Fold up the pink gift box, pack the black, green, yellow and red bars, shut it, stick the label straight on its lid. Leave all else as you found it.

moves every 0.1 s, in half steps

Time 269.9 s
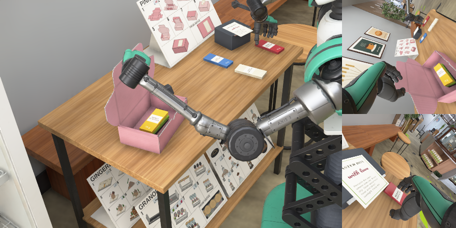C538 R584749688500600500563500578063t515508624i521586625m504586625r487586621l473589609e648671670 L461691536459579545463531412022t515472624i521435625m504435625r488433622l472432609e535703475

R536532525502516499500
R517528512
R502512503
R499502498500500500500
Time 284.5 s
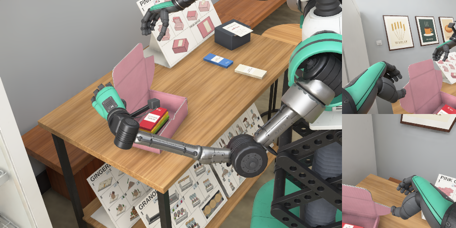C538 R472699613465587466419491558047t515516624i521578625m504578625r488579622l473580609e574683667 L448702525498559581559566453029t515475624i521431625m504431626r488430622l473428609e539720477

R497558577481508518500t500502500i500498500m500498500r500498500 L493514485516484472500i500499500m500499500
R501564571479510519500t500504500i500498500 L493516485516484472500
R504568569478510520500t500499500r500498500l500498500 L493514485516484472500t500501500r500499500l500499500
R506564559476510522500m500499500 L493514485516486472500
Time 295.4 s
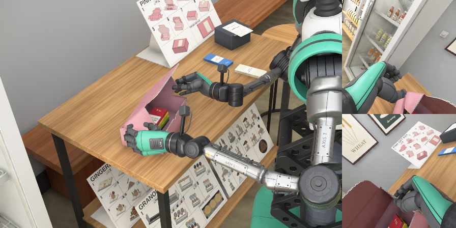C538 R491733582402517495495500600000t516537624i523552626m505552624r488550621l473550608e594742619 L463721516464532588593508536031t515476624i521431625m504430625r487430622l473428609e577712439

L485448517464506506500e454438478
Rt501526488i495482491m500493496r500499499 L487446518462506507500e454434481
L488448517462506507500e457440488
L492452519465506507500e461452496
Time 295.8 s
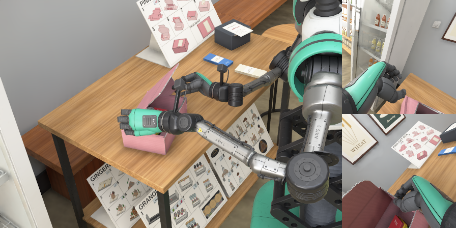C538 R491733582402517495495500600000t516538624i519551626m505551624r488548620l473550608e594742619 L461711519465553578594522527031t515476624i521431625m504430625r487430622l473428609e567699435

Rt503526489i500484493 L495456522465504507500
L497462528464506506500t500503500i500497500m500497500r500497500l500497500
L500464536467510503500
L502468542470512501500
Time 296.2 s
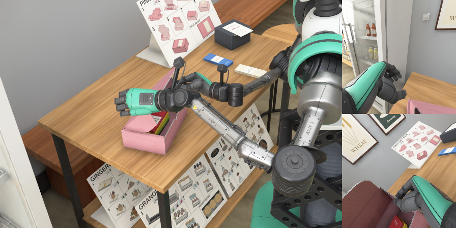C538 R491733582402517495495500600000t515537624i517551625m505551624r488548620l473550608e594742619 L460704525467570564594531515035t515479624i521428625m504428625r487427622l473425609e559695437

L506474546471514502500t500504500i500496500m500496500r500496500l500496500
L510478551471516502500t500503500i500497500m500498500r500498500l500497500
L512482554470516501500t500506500i500494500m500495500r500495500l500495500
L514482556470516501500t500502500i500498500m500498500r500498500l500498500
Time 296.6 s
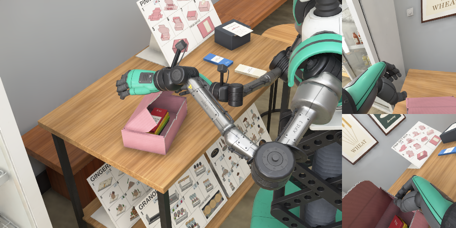C538 R491733582402517495495500600000t516537624i517551625m505551624r488548620l473550608e594742619 L463700536473582550594533496045t515483624i521423625m504423625r487423622l472421609e549698445

Rt502526489 L515484557471516502500t500506500i500494500m500494500r500494500l500494500
L517484556471514502500t500502500i500498500m500498500r500498500l500498500
L517484556470514501500t500506500i500494500m501494500r500494500l500494500
L515484557470514501500t500502500i500498500m501498500r500498500l500498500
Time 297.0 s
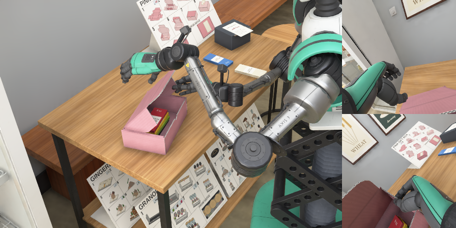C538 R491733582402517495495500600000t515537624i517551625m505551624r488548620l473550608e594742619 L466697547477591534593531479055t515488624i521418625m504418625r487418622l472415610e538698456

L515484557471516502500t500507500i500494500m500493500r500493500l500494499
L515486557473516501500t500502500i500498500m500498500r500498500l500499500
L517488556471514502500t500507500i500494500m500494500r500494500l501497500
L518494557473514501500t500502500i500498500m500498500r500498500l500498500e464474557
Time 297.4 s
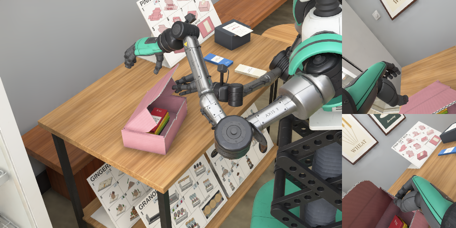C538 R491733582402517495495500600000t515537624i517551625m505551624r488548620l473550608e594742619 L470695559478596516589526462066t515494625i521413625m504413625r487412622l473411609e528695468

L523514564480510501500t500505500i500495500m500495500r501495500l500495499
Rt501525489 L527532563490504500500m500497500
L521526542
hold
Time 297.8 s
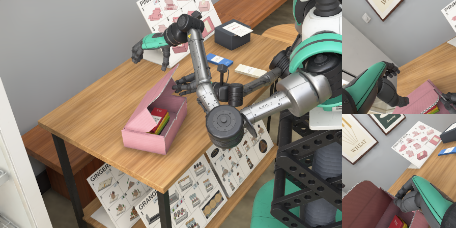C538 R491733582402517495495500600000t515537624i517551625m505551624r488548620l473550608e594742619 L474700569479597510587523457072t515497625i521409625m504409625r488409622l473409609e524694478

L500500500
hold
hold
hold
Rt500525489i502483493 L511506491501488502500
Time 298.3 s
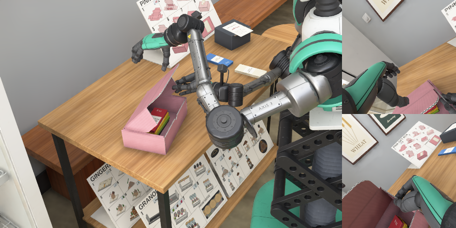C538 R491733582402517495495500600000t515537624i517551625m505551624r488548620l473550608e594742619 L474700569479597510587524458072t515497625i521409625m504409625r488409622l473409609e524695478

L522516483501478502500
Ri501484493 L523526484500484500500
Ri498487494 L520530489
L515536493498500497500
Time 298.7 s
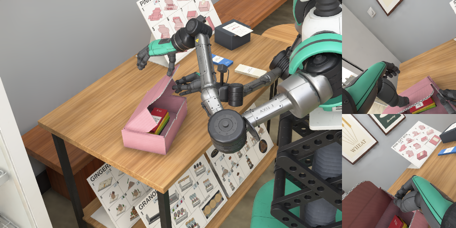C538 R491733582402517495495501600000t515537624i519551626m505551624r488548620l473550608e594742619 L478704566477597509591524467071t515496625i521409625m504409625r488409622l473409609e526697476

Ri500485493 L512540496497500493500
Ri498487495 L509544498497500490500t500503500
Ri496490495 L506548501497500493500t501505500
L503548500497500493500e506510495
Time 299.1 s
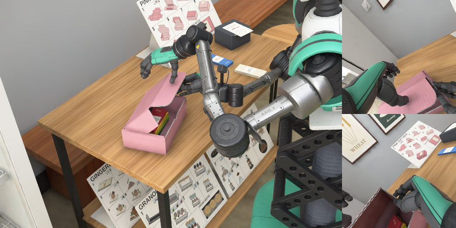C538 R491734582402517495495501600000t515537624i523551626m505550623r488548620l473550609e594742619 L480712565483598507593519467070t514494625i521409625m504409625r488409622l473409609e527700475

Rt501526489i497489495l501500500 L498548501497500493500t501505499
Ri498487495 L491544502498502494500t501506499
L488538504
L496514501500500500500
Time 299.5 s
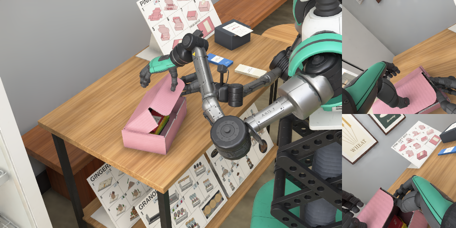C538 R491733582402517495495500600000t514537624i523551626m505551624r488548620l474550609e594742619 L479720565487599505593514466074t515499624i521409625m504409625r488409622l473409608e528702475

L506492498
L507488499
Lt500500501
Rt503526488l499501500
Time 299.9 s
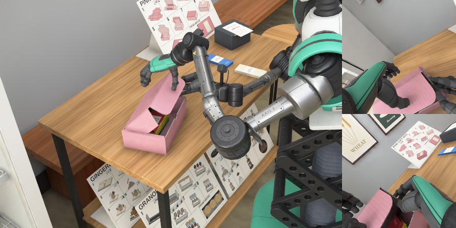C538 R491733582402517495495501600000t514537624i523551626m505551623r488548620l474550609e594742619 L480718565487599505593513466075t515500624i521409625m504409625r488409622l473409608e527701475

Lt501499501
Rt502520492i497490496m500495497 Lt501499500
Rt500507498i499497499m500498499l500499500 Lt501499500
R502496499t500499500i501500500m500501500l501500500 L500502500t501498500
Rt500499500i501501500r500502500l501501500
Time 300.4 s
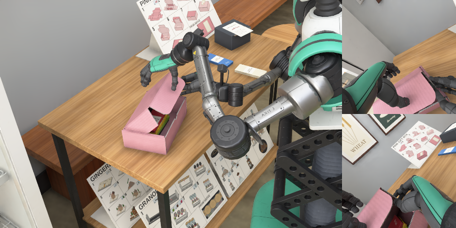C538 R491733582402517495495500600001t514536625i523552626m505551624r488548620l473550609e594742619 L480718565487599505593514466074t515499624i521409625m504409625r488409622l473409608e527701475

Rt500499500i501502500m500502500r500503500l500502500
Rt500499500m500502500l500502500
Rt500498500i500501500m500502500r500502500l500502500 Lt501498500
Rt500497500i500503499m500503500r500503500l500504500
Rt500499500l500503500
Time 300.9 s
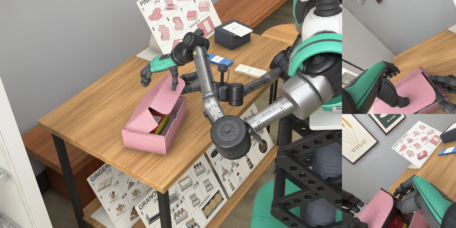C538 R491733582402517495495501600007t514533624i524555626m505555624r488552620l474554608e594742620 L480718565487599505593514466073t515498624i521409625m504409625r488409622l473409608e527701475

Lt500498500
Rt501500500i499506500m500503501r500506501l499507501
Rt501498500i498506500m500505501r499508502l499508501
R500498500i498504500l499507500
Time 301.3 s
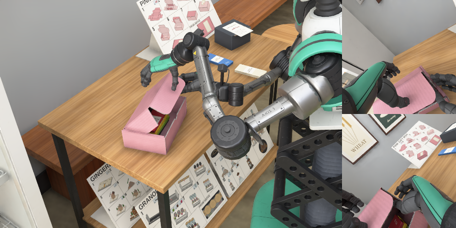C538 R491733582402517495495500600012t515532624i523561625m505559624r488559621l473561609e594742620 L480718565487599505593514466073t515498624i521409625m504409625r488409622l473409608e527701475

Rt500499500i498501500m499503501r500504501 Lt500497501
Rt500498500i499502500m499503501r500503500l500503500
Rt500498500i499503500m500504500r500504500l500503500
Rt500498500m500503500 Lt500497500
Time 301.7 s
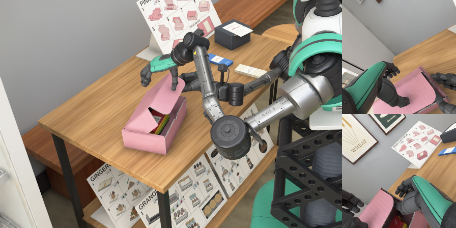C538 R491733582402517495495500600017t515531624i521563625m504563625r488563621l473565609e594742620 L480718565487599505593514466073t515498625i521409625m504409625r488409622l473409608e527701475

Ri500501500
R504498502500498500500t500497500i500502500m500502500r500502500l500503500 Lt500497500
R534490511500486500500i500502500m500502500r500502500
R561484525500474500500i500502500m500502500r500502500
